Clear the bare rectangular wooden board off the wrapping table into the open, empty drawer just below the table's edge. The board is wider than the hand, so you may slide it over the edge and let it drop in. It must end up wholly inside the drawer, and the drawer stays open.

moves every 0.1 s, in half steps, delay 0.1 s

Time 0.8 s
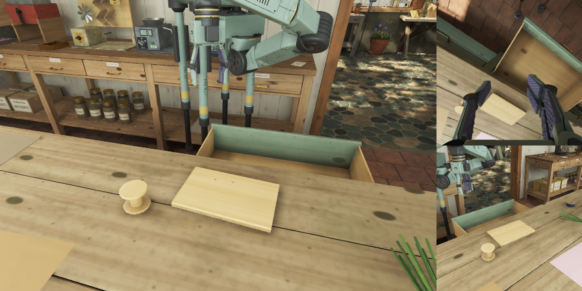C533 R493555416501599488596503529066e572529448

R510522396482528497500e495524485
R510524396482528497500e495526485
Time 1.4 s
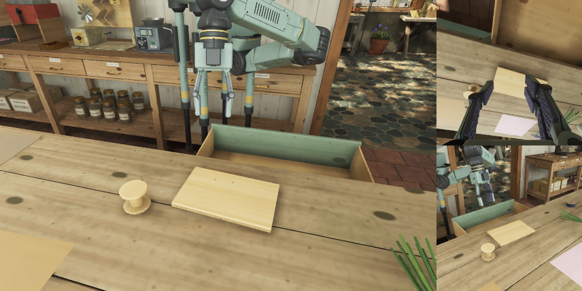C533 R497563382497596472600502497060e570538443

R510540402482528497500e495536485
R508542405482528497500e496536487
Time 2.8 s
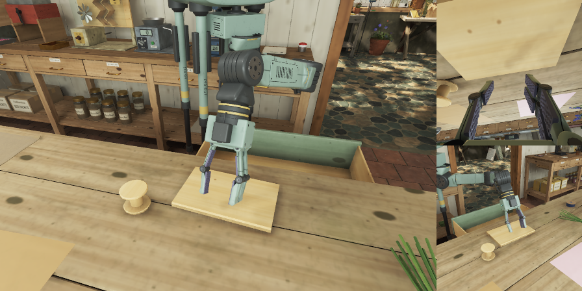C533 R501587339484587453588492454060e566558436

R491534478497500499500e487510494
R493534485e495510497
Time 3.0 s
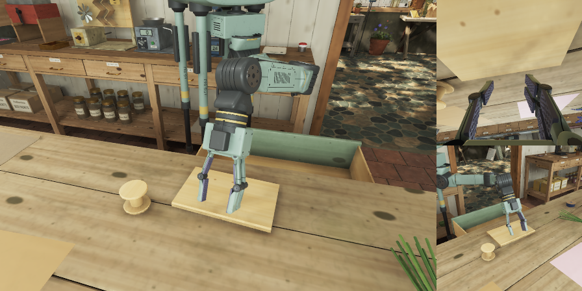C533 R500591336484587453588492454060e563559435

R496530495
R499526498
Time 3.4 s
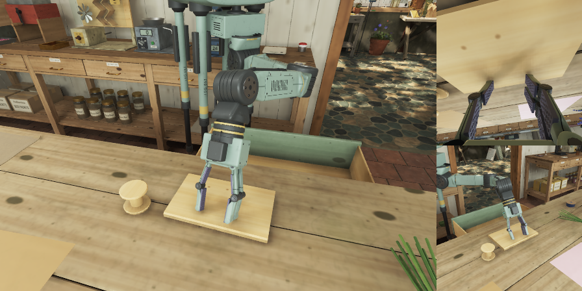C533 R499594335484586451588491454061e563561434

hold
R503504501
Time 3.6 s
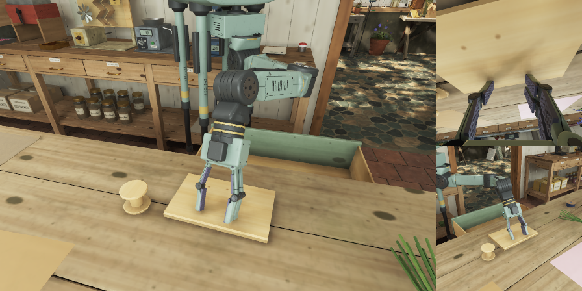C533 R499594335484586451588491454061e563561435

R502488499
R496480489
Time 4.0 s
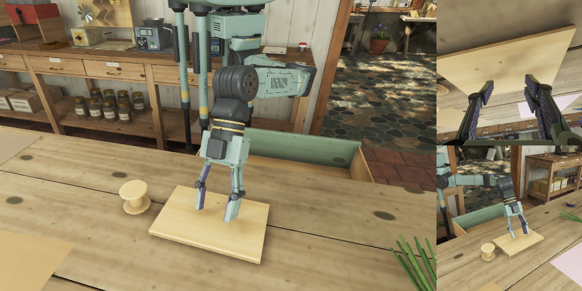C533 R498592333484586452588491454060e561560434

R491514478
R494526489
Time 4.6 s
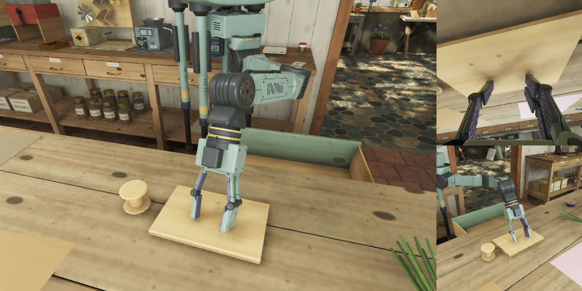C533 R496594330484586451588491454061e557561432

R502500499e497490499
R499482496e491482499
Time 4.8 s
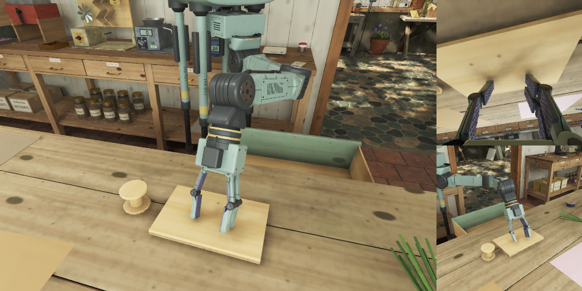C533 R496594330484586452588491454061e557561432

R492472482496500501500e482484496
R484472470491498503500
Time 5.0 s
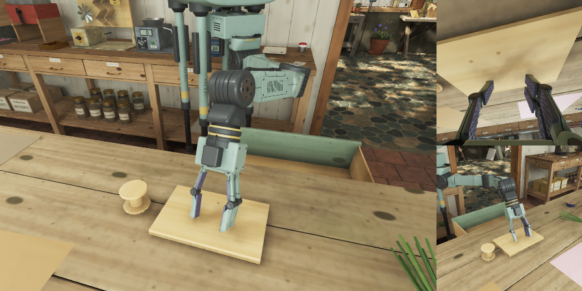C533 R496592329484586452588491454060e556559432

R480484460489496504500
R480494460489494504500
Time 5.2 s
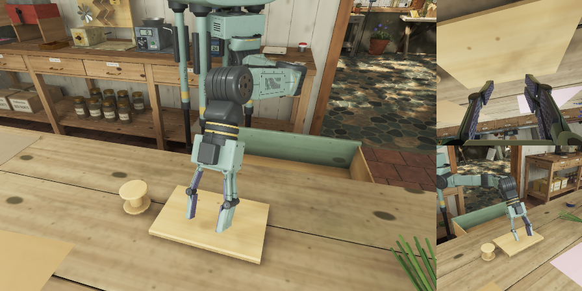C533 R494590325483584448589490455060e553558431

R486500469491496503500
R489504480494498502500
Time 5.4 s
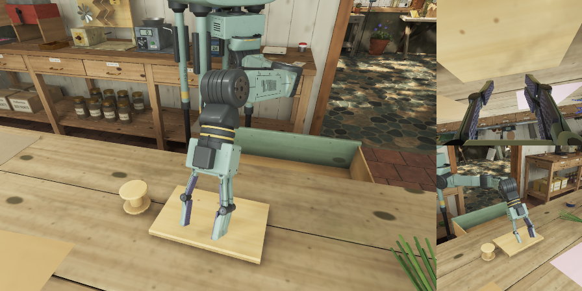C533 R492589321483582445590490457060e549559430

R497504491
hold
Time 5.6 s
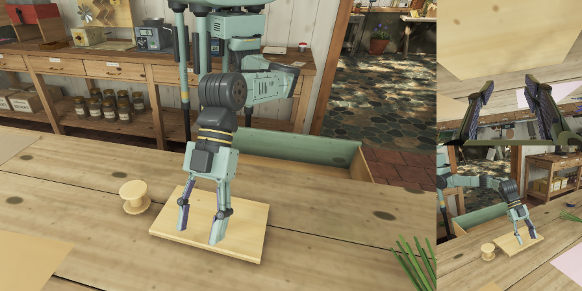C533 R491590319483581444590490458060e547559430

R500500500
hold
R500502500
R502508499
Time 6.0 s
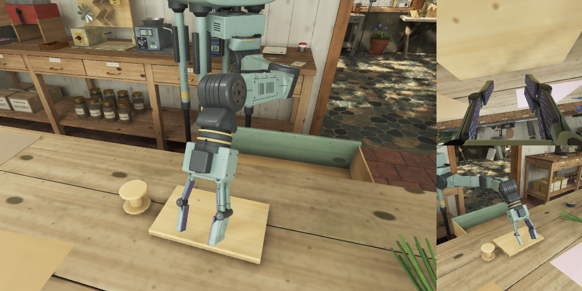C533 R491590319483581444590490458060e547559430

R502512499
R500514500
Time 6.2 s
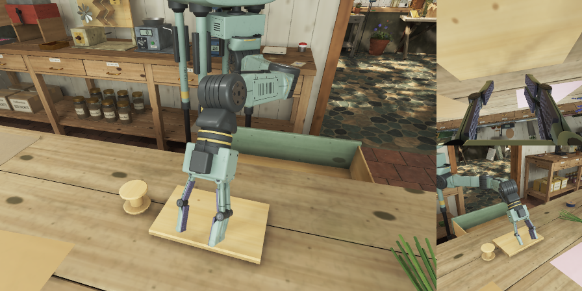C533 R491590319483581444590490458060e547560430

R500516500
R500520500499500498500
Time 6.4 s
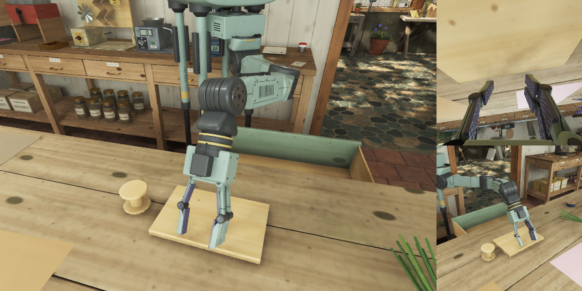C533 R491592319483581444590490458060e548560430

R500524500
R500516500
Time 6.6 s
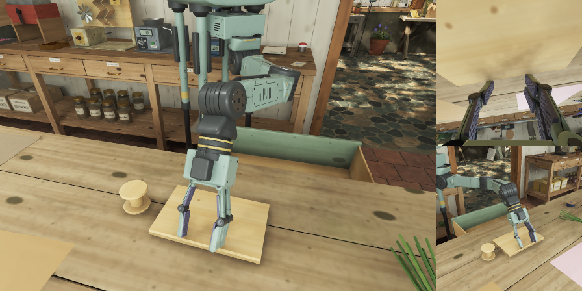C533 R492594319483581444590489458060e548562430

hold
hold
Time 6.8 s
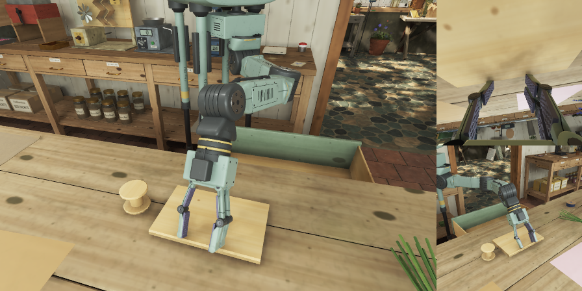C533 R491594319483580443590489458060e548562430

R509516516e523500505
R520516534502498499500
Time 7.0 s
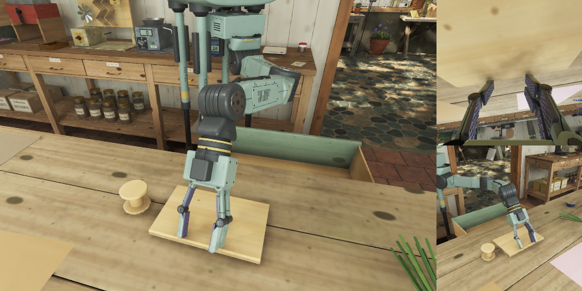C533 R491594319483580442590489458060e548562430

R533516554
R542516570504498499500
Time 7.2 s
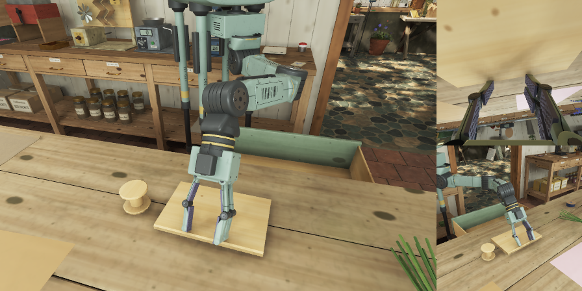C533 R494594324483580442591489459060e554562431

R553516584504498499500e591506539
R556516587504498499500e592506548
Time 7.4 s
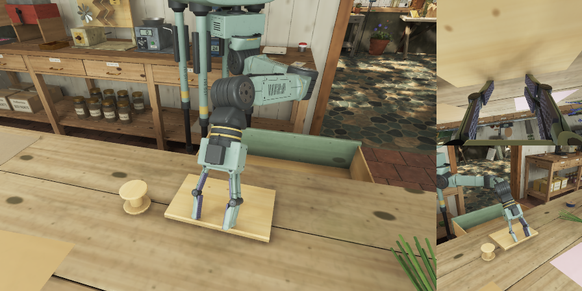C533 R499594332484579441591489460060e563563435

R559516588e587506553
R557516589506498498500e580504556
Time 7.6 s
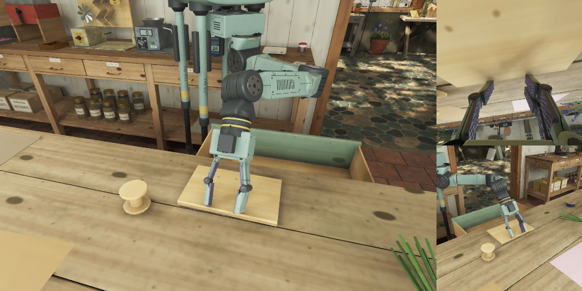C533 R504594342484579441591489461060e574563440

R553516590
R549516591506498498500
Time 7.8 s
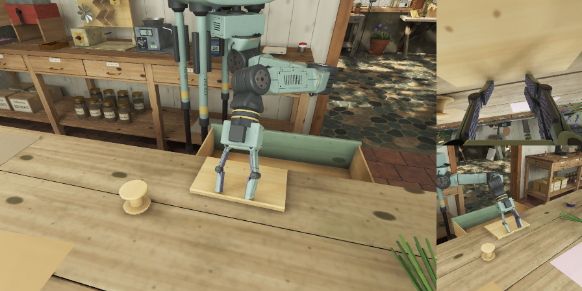C533 R510594352485579441591489461060e583564446

R543516593506496498500
R536516597e556504561
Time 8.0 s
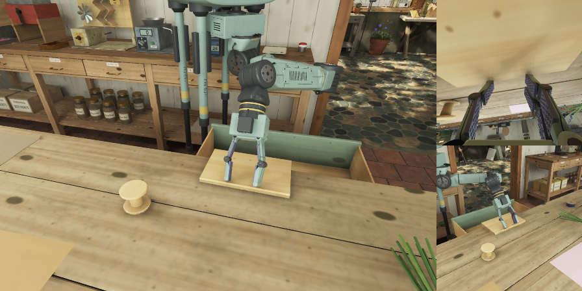C533 R515594362485579441592489462060e591565453

R531514601e550502561
R529514600506500498540e546504563
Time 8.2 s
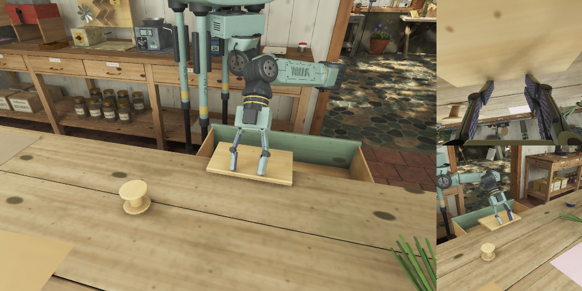C533 R519594373486579441592489463060e597565460

R528514598506500498540e542504564
R526510599506500498540e538504565
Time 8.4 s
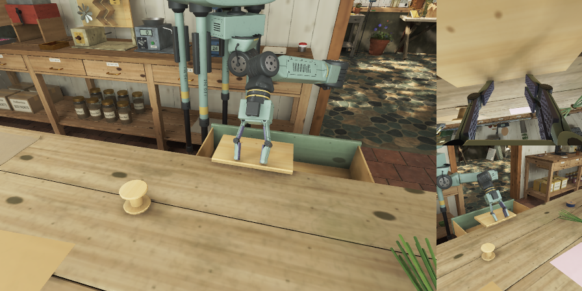C533 R522595383486579441592489463064e602566467

R521488588509500497540
R512462574514500498540
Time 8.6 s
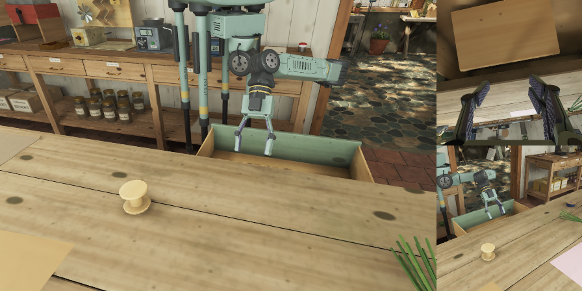C533 R525596394486580442592489463080e607567475

R502438556520500496536e499444503
R493424536523500494500e482426478
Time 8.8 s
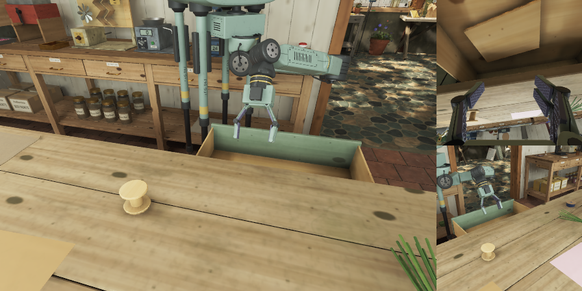C533 R526590401487584447592490462097e609564478

R484424522523500494500e475426468
R479430513520502496500e470436466
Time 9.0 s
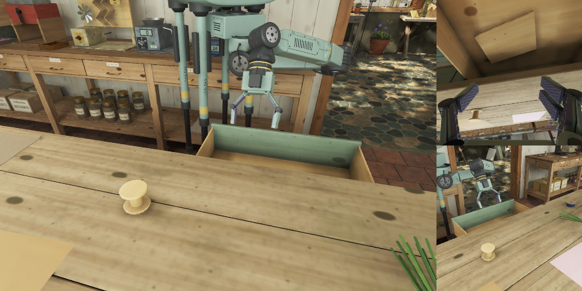C533 R525581405489588454592491462114e607556477

R481450506515502495500
R488472502511500496500
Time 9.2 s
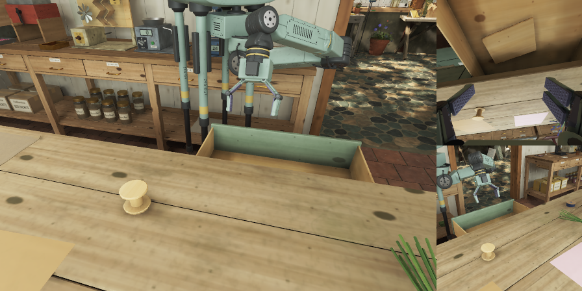C533 R522574406490591460592492461120e604549473

R494488500
R498496501
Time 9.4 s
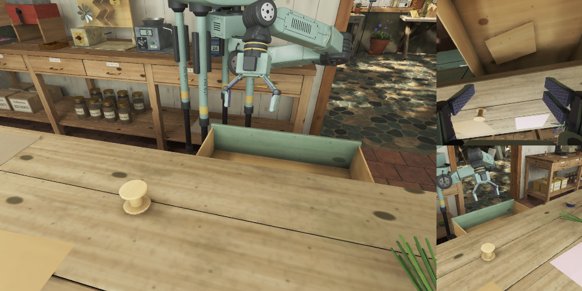C533 R521572406491593463592493460120e601545470

hold
hold
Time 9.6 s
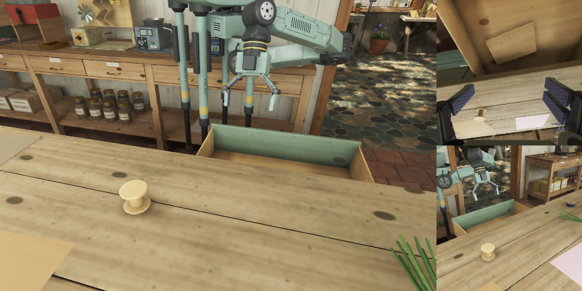C533 R521572406491593463592493460120e601545470

hold
hold
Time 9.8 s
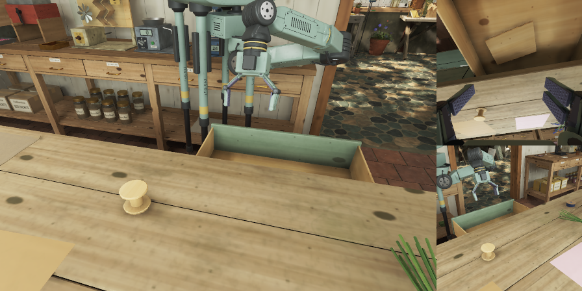C533 R521572406491593463592493460120e601545470

hold
hold
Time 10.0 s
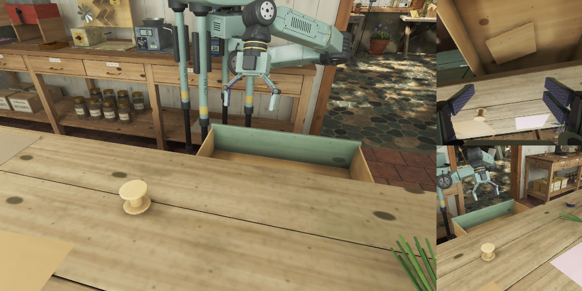C533 R521572406491593463592493460120e601545470

hold
hold
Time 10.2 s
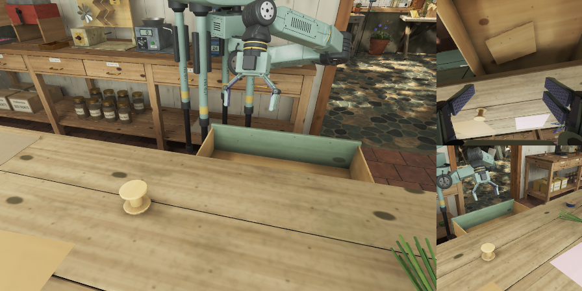C533 R521572406491593463592493460120e601545470

done
